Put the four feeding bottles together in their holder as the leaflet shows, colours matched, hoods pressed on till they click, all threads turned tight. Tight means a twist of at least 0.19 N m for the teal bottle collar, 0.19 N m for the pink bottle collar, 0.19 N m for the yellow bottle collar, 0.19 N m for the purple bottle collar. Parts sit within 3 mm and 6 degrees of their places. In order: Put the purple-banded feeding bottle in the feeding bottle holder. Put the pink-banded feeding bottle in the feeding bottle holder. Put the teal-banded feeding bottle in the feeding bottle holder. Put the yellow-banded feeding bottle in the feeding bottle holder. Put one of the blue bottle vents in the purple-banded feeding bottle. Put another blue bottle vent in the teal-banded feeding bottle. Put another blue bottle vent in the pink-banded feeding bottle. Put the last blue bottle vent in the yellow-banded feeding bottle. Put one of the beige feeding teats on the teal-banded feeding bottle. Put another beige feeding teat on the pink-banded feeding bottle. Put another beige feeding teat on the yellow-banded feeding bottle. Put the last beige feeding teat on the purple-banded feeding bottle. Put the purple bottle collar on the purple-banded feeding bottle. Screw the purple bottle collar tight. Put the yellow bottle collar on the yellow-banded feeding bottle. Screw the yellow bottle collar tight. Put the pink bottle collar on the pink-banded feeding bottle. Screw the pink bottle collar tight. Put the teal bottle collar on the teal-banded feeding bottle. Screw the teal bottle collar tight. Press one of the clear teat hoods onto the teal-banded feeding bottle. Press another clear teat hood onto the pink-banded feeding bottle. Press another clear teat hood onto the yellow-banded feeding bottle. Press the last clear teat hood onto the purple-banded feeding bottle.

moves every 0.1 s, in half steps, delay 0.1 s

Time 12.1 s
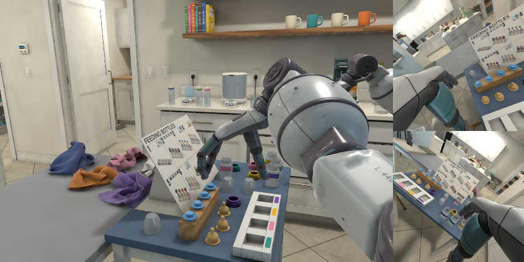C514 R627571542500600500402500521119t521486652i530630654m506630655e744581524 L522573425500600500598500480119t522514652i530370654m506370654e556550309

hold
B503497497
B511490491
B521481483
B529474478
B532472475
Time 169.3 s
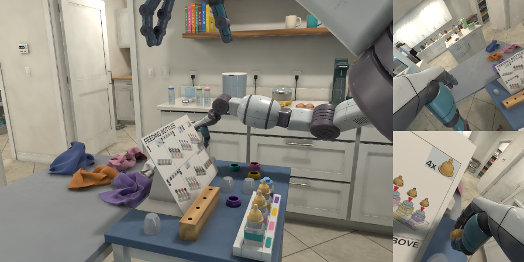C514 R506609597500600501416499554023t522533653i530575655m506577654e635572550 L497493401500600500596500471119t522514652i530370654m506370654e546503301

R569452420499492498500i500493498
R567458414497492497500t501510498m500497499
R564462411496492498500
R562464408496492498500
R557468405496492498500e557500516
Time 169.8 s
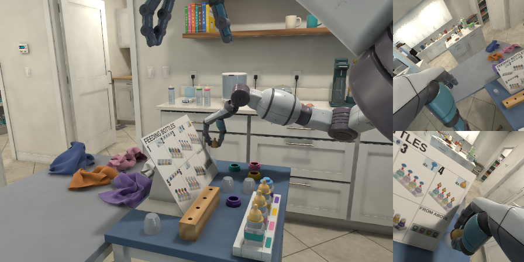C514 R521599578499600501413499549022t522533653i530575654m506577654e655576556 L497493401500600500596500471119t522514652i530370654m506370654e546503301

R549470398497490497500e544498513
R543474395497490497500
R539478393497492497500
R538484392496492498500
R537490390497492500500
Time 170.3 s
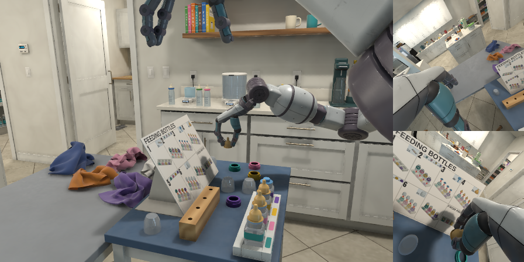C514 R532592552499600500410499543022t522534653i530575654m506576654e664577558 L496493401500600500596500471119t522514652i530370654m506370654e546503302

R540496390499492498500
R541498392499492498500
R542504391497490497500
R545508391497490497500
R546512392499492498500
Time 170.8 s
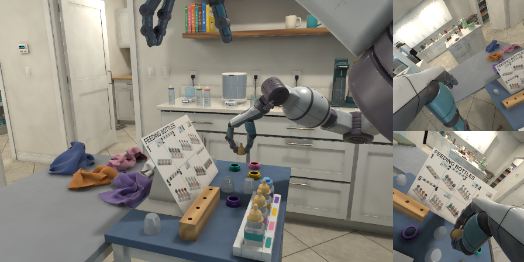C514 R543592525500600500407500536022t522534653i530575654m506576654e668581556 L497493401500600500596500471119t522514652i530370654m506370654e546503302

R548514394499494498500e506520488
R549516396
R546518401
R542522412499498498500
R531524433
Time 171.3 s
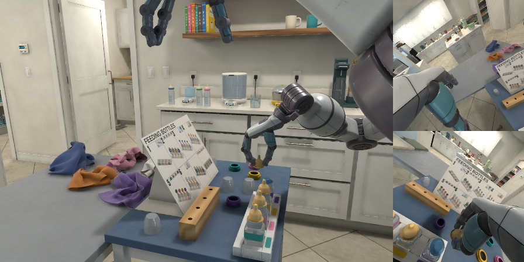C514 R555596500499600500406499533022t522534653i530575654m506576654e668588551 L497493401500600500596500471119t522514652i530370654m506370654e546503301

R520526458
R511520478
R504512492
hold
Rt502509498i499493498m500498500
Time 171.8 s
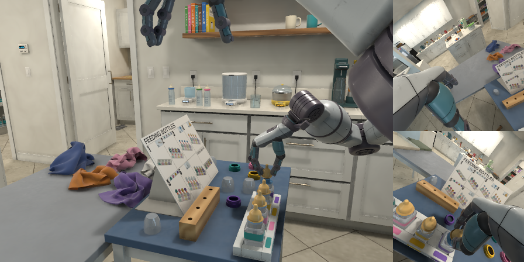C514 R558600494500600500406500533022t522534653i530575654m506576654e669591549 L497493401500600500596500471119t522514652i530370654m506370654e546503301

hold
hold
R501502502498500501500
R501506502497500503500
R503510500497500503500
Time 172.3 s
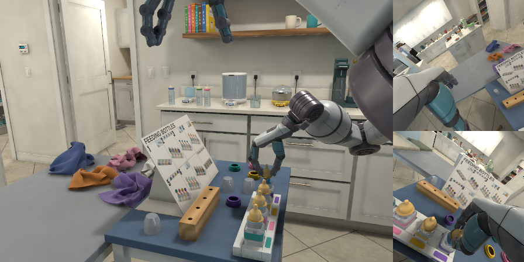C514 R558600494499600499406500533021t522534653i530575654m506576654e670591549 L496493401500600500596500471119t522514652i530370654m506370654e546503301

R500510500
R500510500
R499510498
R500510500
R500512500
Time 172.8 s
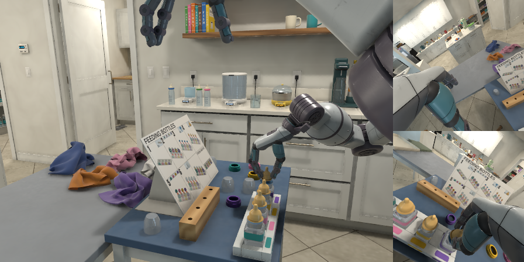C514 R558603494499600498406499533021t522534653i530575654m506576654e672591549 L497493401500600500596500471119t522514652i530370654m506370654e546503301

R500514500
R500516500
hold
hold
hold
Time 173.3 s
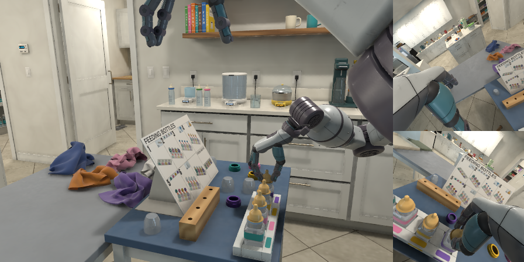C514 R558605494499600498406499533024t523532653i530575655m506577655e673592549 L497493401500600500596500471119t522514652i530370654m506370654e546503301

hold
Rt500505499i500496499m500499499
R500498500t500501500i500499500m500499500
Rt500499500i500501500m500501500
hold
Ri500501500m500501500
Rt500499500i500501500m500501500
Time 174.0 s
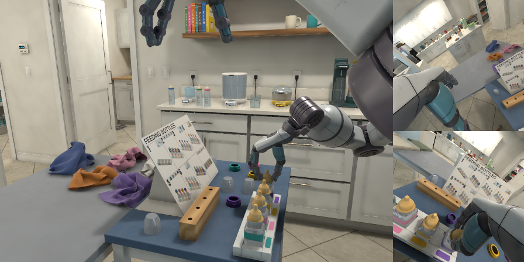C514 R558605494499600498406499533028t522530653i530577655m506578655e673592549 L497493401500600500596500471119t522514652i530370654m506370654e546503301

Rt500496500i500505500m500506500
R500494500t500492499i500514499m500512499
R500472500t499491500i500515500m500513500
R498448501500498500500t499490500i500514500m500512500
R488434507500492500500t499490500i500510500m500510500
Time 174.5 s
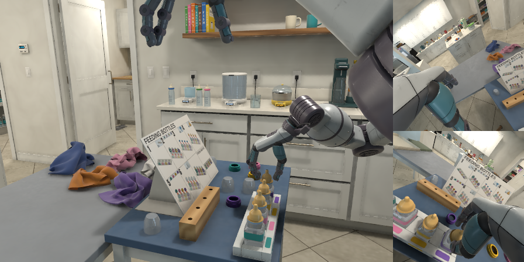C514 R558599494498600498405499533052t522520653i530593655m506593655e670591549 L497493401500600500596500471119t522514652i530370654m506370654e546503301

R476436515500482500500t500489500i500510500m500510500
R459458523500466500500t500489500i500510500m500511500
R447484527500452500500t500493500
R442510527499444498500t500498500
R442528521500442500500t500501500m500501500
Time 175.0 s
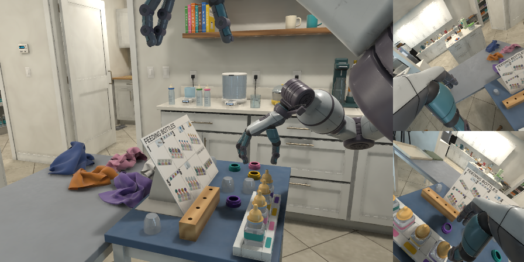C514 R549591498499600499400499506078t521508653i530605655m506606655e665583554 L497493401500600500596500471119t522514652i530370654m506370654e546503301

R439534511500442500500t500502500
R439534501498442501500
R445538493498442501500
R456550490498442501500
R470560491498442501500
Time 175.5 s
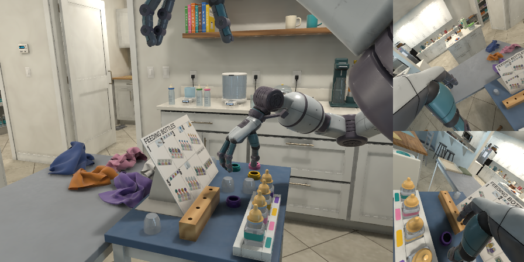C514 R535599499501600499410500456076t521509653i530606655m506606655e656583552 L496493401500600500596500471119t522514652i530370654m506370654e546503301

R481566495500444503500
R492572496501446502500
R496572498500450500500
R496568498500464500500
R499560498500482500500
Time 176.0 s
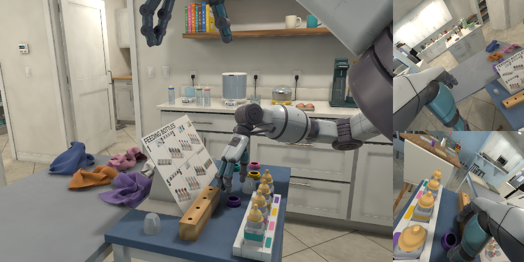C514 R531618498500600499442499419076t521509653i530606655m506606655e650586548 L497493401500600500596500471119t522514652i530370654m506370654e546503301

R500538500500494500500
hold
hold
hold
hold
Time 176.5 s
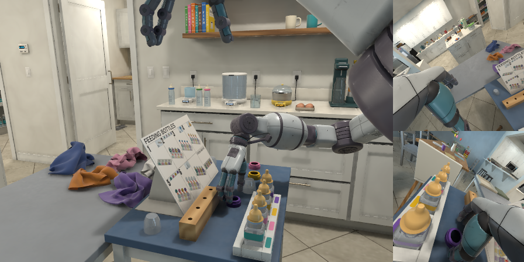C514 R531623498500600499444499417076t521509653i530606655m506606655e650587547 L497493401500600500596500471119t522514652i530370654m506370654e546503301

R500514500503500500500t500504500i500497500m500496500
R502528499t500505500i500495500m500495500
R502534499t500505500m500495500
R502528499t500505500i500495500m500495500
R500516500t500504500i500495500m500495500
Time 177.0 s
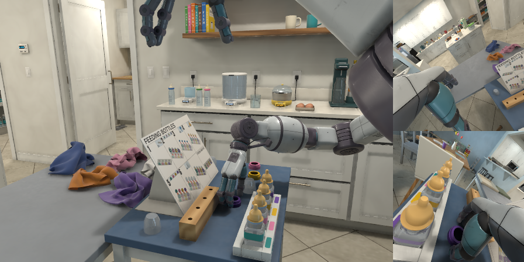C514 R531628498500600500444500417066t521515653i530600655m506601655e651589546 L497493401500600500596500471119t522514652i530370654m506370654e546503301

Rt500504500i500495500m500495500
Rt500504500i500495500m500495500
Rt500504500i500495500m500495500
Rt500504500i500494500m500495500
Rt500504500i500494500m500495500
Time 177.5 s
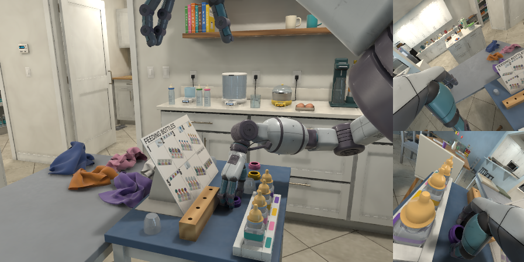C514 R531629498500600500444500417052t521520653i530592655m506593655e652589546 L497493401500600500596500471119t522514652i530370654m506370654e546503301

Rt500504500i500494500m500495500
Rt500501500i500498500m500499500
Rt501507499i500496499m500499499
Rt501515498i500492498m500497499
Rt501519497i499489497m500495498
hold
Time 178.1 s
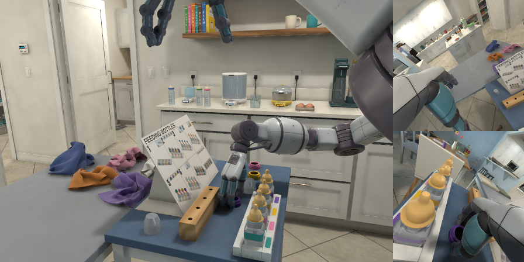C514 R531629498500600500444500417048t521522653i530590655m506590654e652589546 L497493401500600500596500471119t522514652i530370654m506370654e546503301

Rt501519497i499487498m500493499
R500484500500498500500i500487498m500493499
R500456500500492500500
R500432500502478499500
R500424500503462497500
